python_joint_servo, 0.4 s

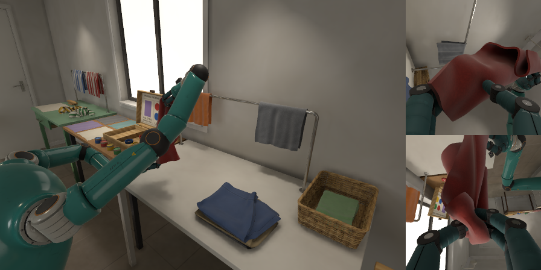R joints 140 49 -44 31 119 -102 -137, 613 -98 478, 7 82 -57, -100 9 0, 0, tips 0 -7 142, 12 8 145, -12 12 147. L joints 94 50 -81 116 -57 -64 -63, 579 -38 216, 73 -51 46, -38 25 89, 27, tips 0 23 145, 12 -21 146, -12 -21 147. Torso joints 360. Base. Camera -14 -843 695, 70 61 -36, 66 -75 0
right.servo_j([2.436, 0.848, -0.768, 0.543, 2.069, -1.788, -2.384])
right.gripper.move(0.000)
right.move_thumb(0.000, -0.007, 0.142)
right.move_index(0.012, 0.008, 0.145)
right.move_middle(-0.012, 0.012, 0.147)
left.servo_j([1.636, 0.868, -1.414, 2.017, -0.991, -1.119, -1.093])
left.gripper.move(0.027)
left.move_thumb(0.000, 0.023, 0.145)
left.move_index(0.012, -0.021, 0.146)
left.move_middle(-0.012, -0.021, 0.147)
torso.move(0.360)
base.move(0.000, 0.000, 0.000)

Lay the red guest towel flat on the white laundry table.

right.servo_j([2.436, 0.848, -0.767, 0.542, 2.069, -1.788, -2.385])
right.move_thumb(0.000, 0.016, 0.127)
right.move_index(0.012, -0.013, 0.134)
right.move_middle(-0.012, -0.013, 0.133)
left.servo_j([1.628, 0.857, -1.417, 1.996, -1.007, -1.115, -1.081])
left.gripper.move(0.013)
left.move_thumb(0.000, 0.015, 0.145)
left.move_index(0.012, -0.013, 0.146)
left.move_middle(-0.012, -0.014, 0.147)
